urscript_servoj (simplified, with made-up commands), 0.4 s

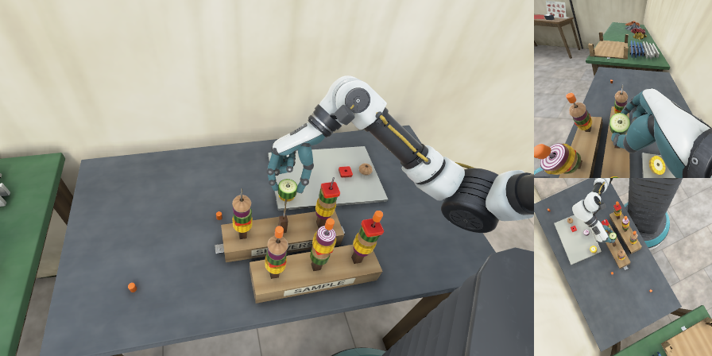R joints 21 17 100 56 -90 0, 497 -172 220, -22 48 -85, 91 42 0, 23, tips 15 20 124, 15 72 125, 6 45 65, -10 42 58, -22 41 52. Torso joints 450. Base. Camera 327 265 791, 29 -58 -76, -87 -48 4
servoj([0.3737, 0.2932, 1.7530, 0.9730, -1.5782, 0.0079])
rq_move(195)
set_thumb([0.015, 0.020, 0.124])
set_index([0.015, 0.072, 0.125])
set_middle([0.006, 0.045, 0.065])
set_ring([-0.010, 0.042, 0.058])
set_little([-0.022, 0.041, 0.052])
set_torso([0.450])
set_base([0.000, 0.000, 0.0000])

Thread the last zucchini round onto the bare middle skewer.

servoj([0.3219, 0.2483, 1.5795, 0.9373, -1.4405, -0.1690])
rq_move(235)
set_thumb([0.015, 0.028, 0.123])
set_index([0.016, 0.065, 0.124])
set_ring([-0.011, 0.042, 0.058])
set_little([-0.021, 0.041, 0.052])
